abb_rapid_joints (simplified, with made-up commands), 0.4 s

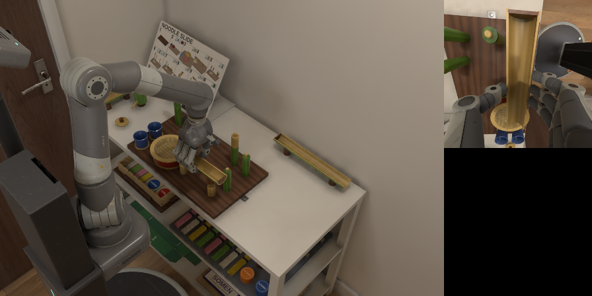R joints -56 10 -57 123 -6 64 155, 452 27 151, -6 1 -100, -100 -1 6, 42, tips 0 -33 175, 30 32 178, 0 33 178, -30 33 178. Torso joints 640. Base. Camera -287 -853 1371, 49 50 -71, 71 -70 0
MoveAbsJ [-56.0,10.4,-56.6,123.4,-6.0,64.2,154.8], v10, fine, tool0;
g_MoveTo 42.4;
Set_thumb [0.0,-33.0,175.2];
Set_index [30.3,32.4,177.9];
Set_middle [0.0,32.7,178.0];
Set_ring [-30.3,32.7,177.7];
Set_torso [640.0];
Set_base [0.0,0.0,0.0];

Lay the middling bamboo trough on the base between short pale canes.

MoveAbsJ [-54.9,12.1,-56.0,123.7,-3.8,62.8,154.0], v30, fine, tool0;
g_MoveTo 27.1;
Set_thumb [0.0,-19.0,171.2];
Set_index [30.3,23.5,175.9];
Set_middle [0.0,22.8,175.8];
Set_ring [-30.3,23.8,175.7];
Set_base [0.1,0.0,0.0];
